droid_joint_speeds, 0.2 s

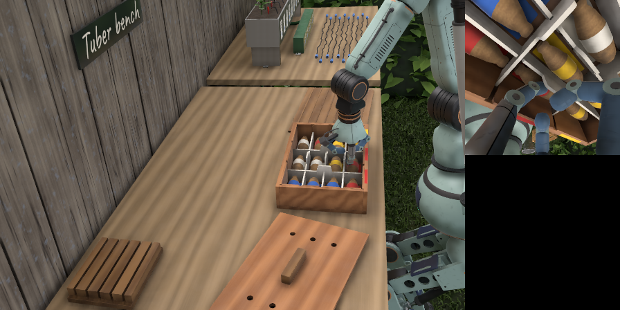R joints -40 -2 134 -20 46 120, 228 161 58, 1 -15 -99, 42 -90 14, 9, tips 0 0 147, 17 9 109, -16 9 108. Torso joints 156. Base. Camera -30 1434 846, 38 -77 -50, -91 -40 -9

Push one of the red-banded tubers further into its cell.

[-0.01, 0.02, 0.00, -0.03, -0.03, 0.03, 0.93, 0.000, 0.000, 0.000, 0.000, 0.000, 0.000, 0.000, 0.000, 0.000, 0.000, 0.000, 0.000, 0.00]
